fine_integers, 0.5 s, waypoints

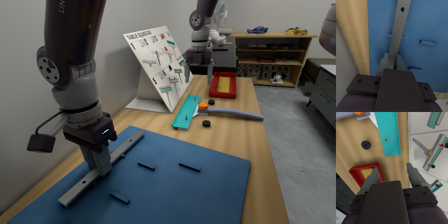R 470 -258 71, 0 0 -100, 99 15 0, 80. L 531 244 28, 1 0 -100, -100 4 -1, 21. Base. Camera 261 425 314, 40 -78 -48, -90 -44 -4
46964,-25791,7078,-20520,-23747,44,8008,53138,24374,2844,-21785,22616,-129,2090,0,0,0

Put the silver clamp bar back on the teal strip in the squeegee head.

47023,-25637,7084,-20619,-23649,59,8008,52441,23856,5284,-21878,22517,-125,1090,4,1,2
